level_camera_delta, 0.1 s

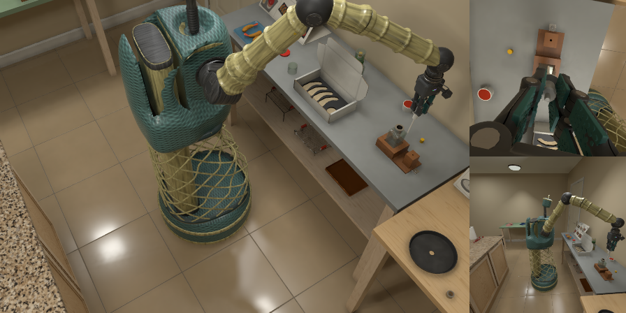R 669 1273 1169, 1 100 -1, -92 0 -40, 16. Base. Camera 1569, -2 80 60, 100 2 0

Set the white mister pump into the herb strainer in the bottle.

R482483528501480501493 B500500500
